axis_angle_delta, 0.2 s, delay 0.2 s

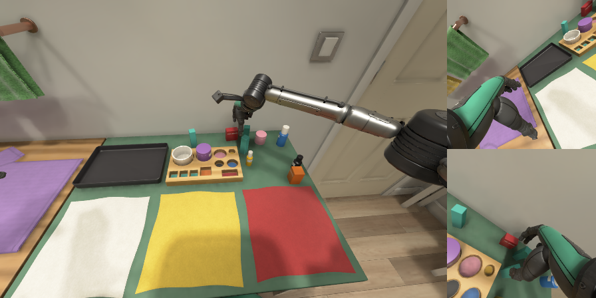R 656 -114 907, 4 1 -100, 100 0 4, 66, tips 15 6 124, 24 88 125, 6 88 125, -10 41 66, -21 39 60. L 330 432 1009, -1 1 -100, -100 0 1, 96, tips 15 12 123, 21 -106 124, 4 -106 125, -13 -107 122, -28 -104 102. Base. Head -5 36. Camera 150 -8 1281, 71 -7 -70, -9 -100 1

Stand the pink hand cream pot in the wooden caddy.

right position: 2.3 -6.2 -0.1; rotation: 0.15 0.97 -0.19 0.2; gripper: 6.4; thumb: 0.0 0.1 0.0; index: 0.0 -0.1 0.0; middle: 0.0 0.0 0.0; ring: 0.0 0.0 0.0; little: 0.0 0.0 -0.1
left position: 0.0 0.0 0.0
head: 0.0 -0.1
